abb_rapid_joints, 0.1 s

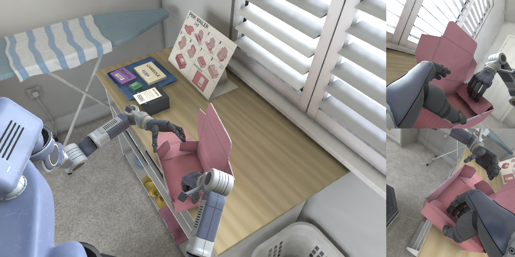R joints 21 56 -52 82 77 -93 -41, 470 -25 823, -9 -1 -100, 2 100 -1, 29, tips 13 26 124, 21 70 125, 4 69 124, -12 71 121, -28 71 109. L joints 58 39 -50 68 121 -81 -22, 505 195 872, -22 -95 -23, -88 29 -37, 96, tips 15 11 123, 21 -103 125, 4 -103 125, -13 -103 122, -28 -103 103. Torso joints 444. Base. Camera 181 -528 1773, 36 59 -72, 85 -52 -1
T_ROB_R: MoveAbsJ [21.5,56.4,-52.0,82.3,76.6,-92.9,-40.6], vmax, fine, tool0;
T_ROB_R: g_MoveTo 28.8;
T_ROB_R: Set_thumb [12.8,26.1,123.5];
T_ROB_R: Set_index [20.7,70.2,125.2];
T_ROB_R: Set_middle [3.9,69.5,123.9];
T_ROB_R: Set_ring [-12.2,71.3,121.4];
T_ROB_R: Set_little [-27.8,70.9,109.4];
T_ROB_L: MoveAbsJ [58.2,39.0,-50.0,68.0,120.6,-81.5,-21.5], vmax, fine, tool0;
T_ROB_L: g_MoveTo 96.0;
T_ROB_L: Set_thumb [15.2,10.6,123.2];
T_ROB_L: Set_index [20.8,-103.2,125.0];
T_ROB_L: Set_middle [4.1,-103.0,125.2];
T_ROB_L: Set_ring [-12.5,-103.3,121.6];
T_ROB_L: Set_little [-28.2,-103.0,102.8];
Set_torso [443.9];
Set_base [0.0,0.0,0.0];

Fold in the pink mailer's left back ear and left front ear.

T_ROB_R: MoveAbsJ [21.4,56.5,-52.1,82.3,76.6,-93.0,-40.7], vmax, fine, tool0;
T_ROB_R: g_MoveTo 26.0;
T_ROB_R: Set_thumb [12.1,28.9,123.4];
T_ROB_R: Set_index [20.6,69.1,124.9];
T_ROB_R: Set_middle [3.9,69.5,124.9];
T_ROB_R: Set_ring [-12.2,71.4,121.3];
T_ROB_R: Set_little [-27.8,70.6,109.4];
T_ROB_L: MoveAbsJ [57.3,39.6,-49.2,66.3,121.4,-81.8,-23.1], vmax, fine, tool0;
T_ROB_L: g_MoveTo 92.0;
T_ROB_L: Set_thumb [15.2,5.8,124.8];
T_ROB_L: Set_index [20.7,-100.7,125.7];
T_ROB_L: Set_middle [4.1,-100.3,125.2];
T_ROB_L: Set_ring [-12.5,-99.5,121.6];
T_ROB_L: Set_little [-28.2,-100.0,104.7];
